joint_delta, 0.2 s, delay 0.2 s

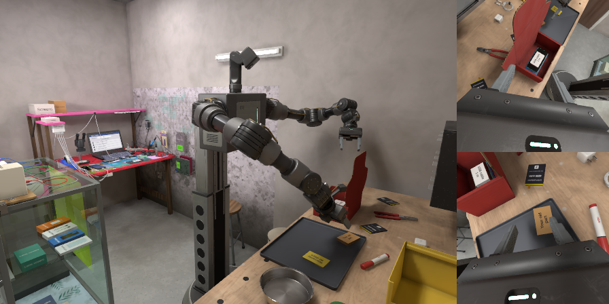R joints 84 29 -124 83 -9 10 -102, 618 -105 84, 24 67 -71, 94 -34 0, 66. L joints 63 61 -42 94 -81 20 -131, 540 347 286, 20 -68 -71, -96 -29 0, 70. Torso joints 875. Base. Camera 824 -1093 571, -58 78 -23, 80 60 0

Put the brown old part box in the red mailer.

R487497502444505536495503 L500500500500500500499500
